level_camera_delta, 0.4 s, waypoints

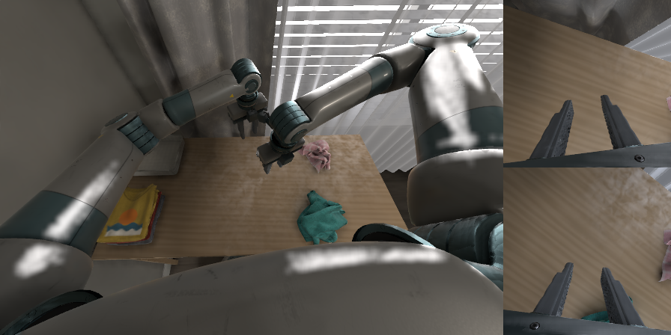R 78 509 327, -1 98 19, 88 -8 46, 44. L -14 509 495, 1 99 16, 88 -8 46, 45. Base. Head -12 57. Camera 1470, 0 84 54, 100 0 0

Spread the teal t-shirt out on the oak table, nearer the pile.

R499500500 L499500500500500500500 B500500422 E501500
